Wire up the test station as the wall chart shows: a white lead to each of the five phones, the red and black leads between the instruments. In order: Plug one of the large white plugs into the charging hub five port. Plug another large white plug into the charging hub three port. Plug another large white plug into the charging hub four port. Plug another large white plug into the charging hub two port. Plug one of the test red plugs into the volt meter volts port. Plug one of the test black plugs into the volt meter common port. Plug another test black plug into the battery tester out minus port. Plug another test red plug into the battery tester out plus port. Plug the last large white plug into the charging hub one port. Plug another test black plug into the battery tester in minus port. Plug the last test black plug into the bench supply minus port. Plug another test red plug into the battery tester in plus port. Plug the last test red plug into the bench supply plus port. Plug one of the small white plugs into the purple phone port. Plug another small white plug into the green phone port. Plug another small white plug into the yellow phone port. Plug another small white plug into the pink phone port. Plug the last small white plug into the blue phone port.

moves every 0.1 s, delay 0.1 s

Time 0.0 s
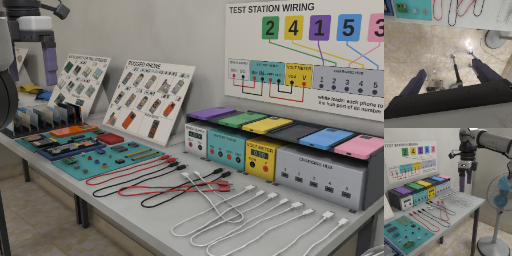C516 R417529438500600501587500451110e345490386

hold
R501500500
R504501499499499499500
R510501499499498496500
R516502498498496494500
R522502497496495492500e502500507
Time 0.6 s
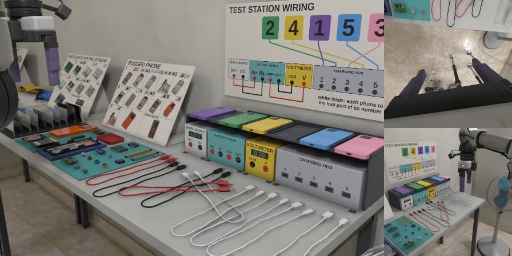C516 R420529438504600499588496452110e346491388

R529501495495494490500e503500509
R535500493493491488500e503502512
R541498491490489486500e504502515
R546496489488488484500e505503516
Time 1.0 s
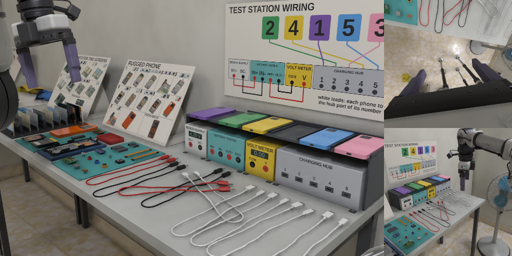C516 R433530435520598491591478464110e348491393

R550493486485486483500e506504517
R554488484481483483500e507505520
R556483483477481483500e509505522
R557478482472480484500e510505523
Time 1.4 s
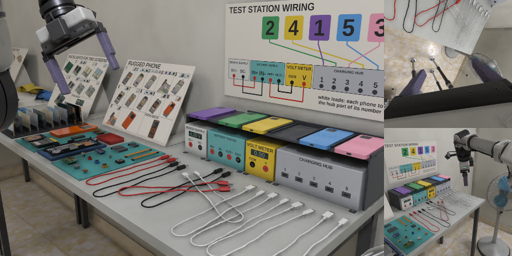C516 R456526429546585476587451494110e351492402

R558472482468479485500e513505525
R558467483463478487500
R556463486458478489500
R554460491453478492500
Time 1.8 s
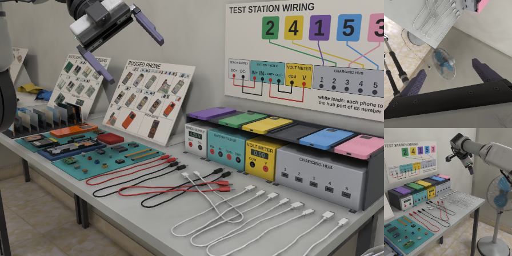C516 R481513420571556458570447548110e357494413

R552459497449479495500
R550461503445479499500
R548465510441480502500
R546472516438482504500
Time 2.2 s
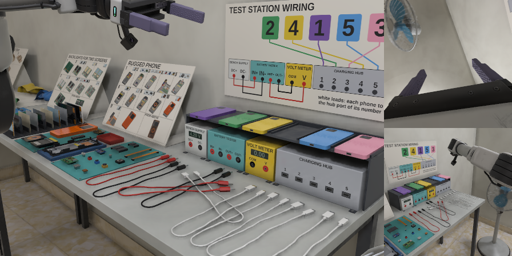C516 R503496419587518454546503589110e366495424

R545482522436483507500
R544493526434484511500
R543505527433485513500
R542518526433485515500
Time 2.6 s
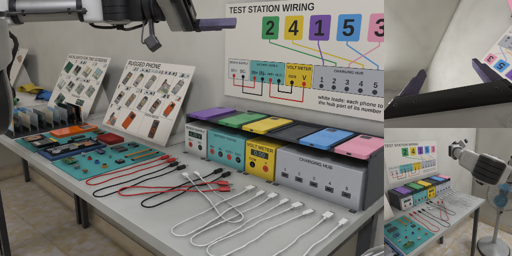C516 R523490429596495473519583552110e378497435

R539532522434485517500
R535544516435484519500
R530555509437483521500e532509518
R525563501440483523500
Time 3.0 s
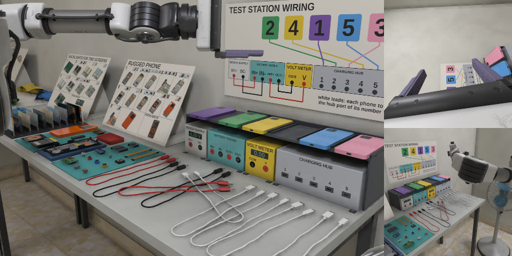C516 R539505437600508496491591459110e392501443

R518566493444481525500e533505514
R510563488451479525500e533502511
R503550490462478524500e531498508
R498535496474478521500e527497506
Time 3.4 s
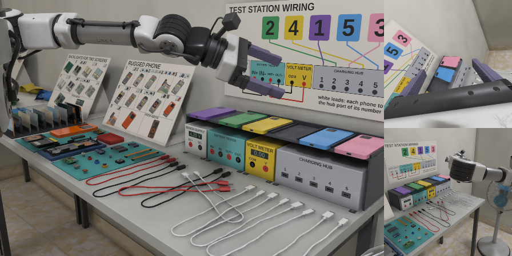C516 R546532434590544504490529405110e406503448

R494525499481478519500e524497505
R492520499485478517500e523497504
R490517498487479515500e522498503
R488515497489480514500e521498502
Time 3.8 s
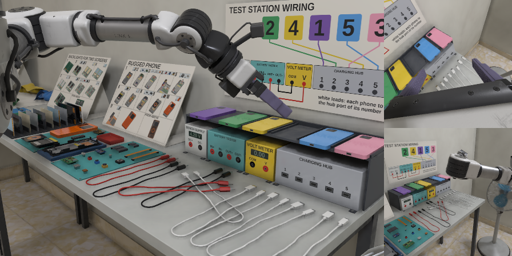C516 R543543433571569514519501402110e416502450

R487512497491481513500e520497501
R487509497493482512500e519498501
R487507497495483511500e517499501
R488505496496485509500e516498500
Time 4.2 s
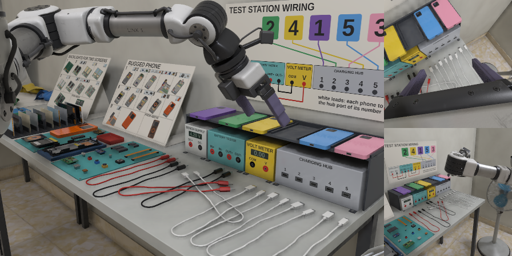C516 R538548432551583522546495412110e424501450

R488503496497487508500e513499500
R489502497498489507500e511499500
R491502498499491505500e509500500
R494501498499493504500e507499500
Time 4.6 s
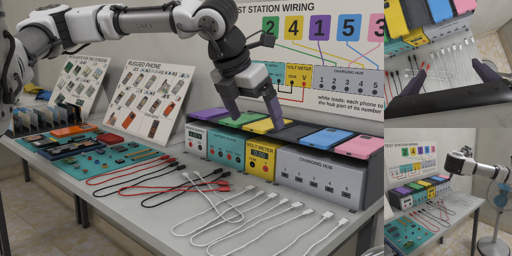C516 R533550430536589527563498422110e429501450

R495500499499495503500e507500499
R497500499500497502500
hold
R500500500
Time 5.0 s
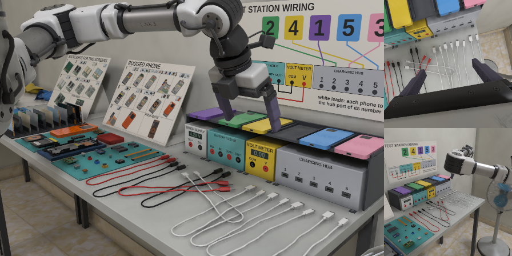C516 R531550430531591529568500427110e430501450

hold
hold
R505500500500500500460
R512500499500500500460
R522500498501500499460
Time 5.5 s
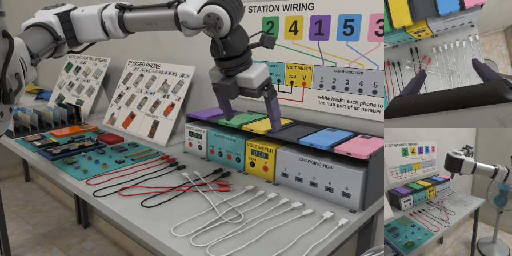C516 R532550430531591529568500427110e433501450

R532500498
R540501497502499498500e536499495
R543504497502499498460e538500493
R540511497502500498460e535505493
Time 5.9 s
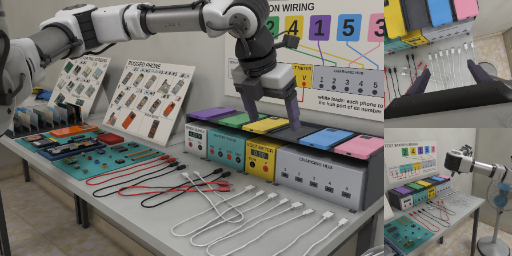C516 R547550428532589531568500427074e448501448

R535519498502500498460e530511494
R530529499501500498460e525515495
R526537499501500498460e521519496
R523541498501500498500e520522496
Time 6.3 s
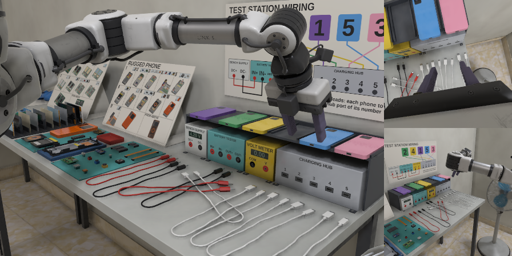C516 R562560427534588532569500427040e460507445

R521542498501500498500e520524495
R519542499501500498500e517524495
R517541500501500499500e516522494
R513537500501500499500e512519495
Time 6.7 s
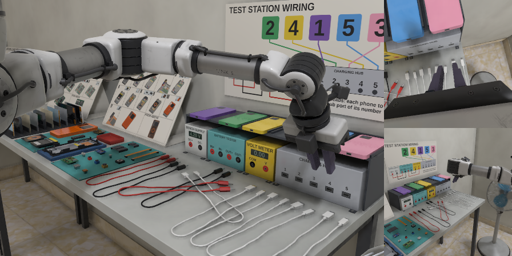C516 R571579427536587534569500427022e468517442

R508531499
R503522500
R501514500
R500506500
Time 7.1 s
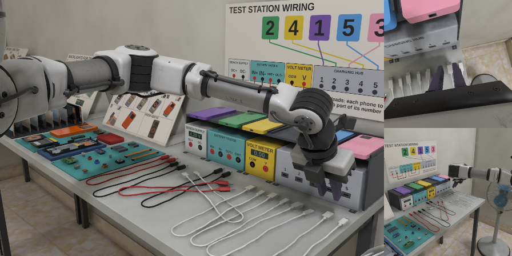C516 R574591427536587534569500427022e470523441

hold
hold
hold
R500504499
R499508499500501500500
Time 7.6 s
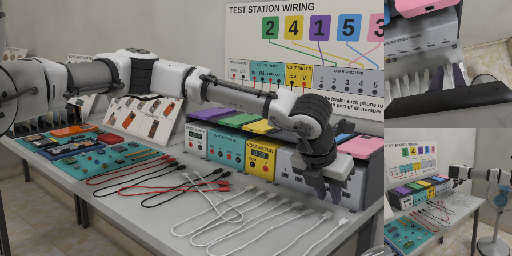C516 R574592426536587534569500427022e470524441

R499512499500502500500
R498515499500502500500e500504500
R499515499
R500512499501501500500
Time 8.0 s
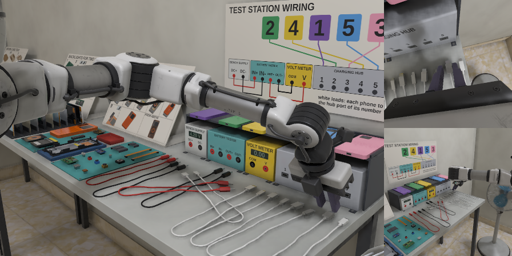C516 R573597426537587533567500426022e470526441

R500509500
R500506500
R500503500
hold
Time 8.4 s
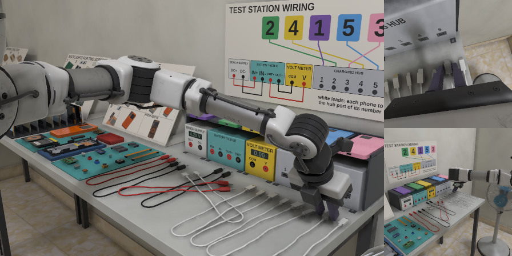C516 R573601426537586534567501425022e471528441

hold
R500500500500500500478
hold
hold
hold
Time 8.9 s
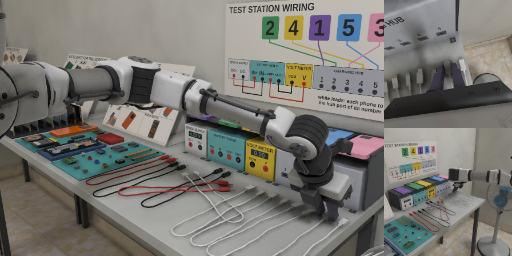C516 R573601426537586534567501425015e471528441

R500499500
R500497500
R500495500
R500490501
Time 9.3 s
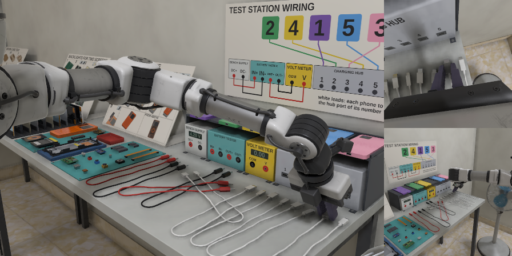C516 R573600426537586534567501425015e471527441

R502485502
R506480504
R510479506500499500500e504487498
R513486509
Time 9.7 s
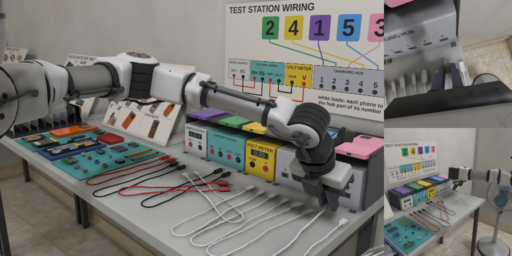C516 R575593427537586534567501426015e471523441

R515495510500499499500
R514504509
R511509508
R506509505
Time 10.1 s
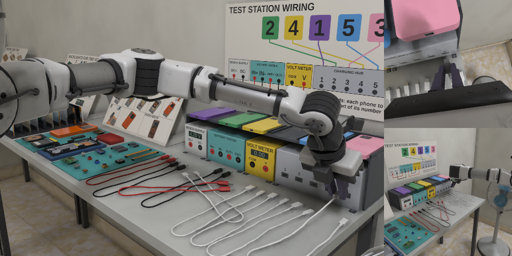C516 R581592431537586534568500426015e475525439

R502505502
hold
hold
hold
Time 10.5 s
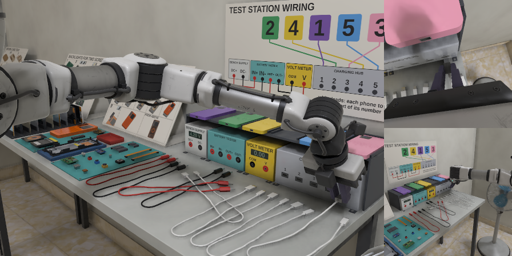C516 R582594432537586534568500426015e475526439

R501500501
R502500502500499500500
R503501503
R503501503
R504500503
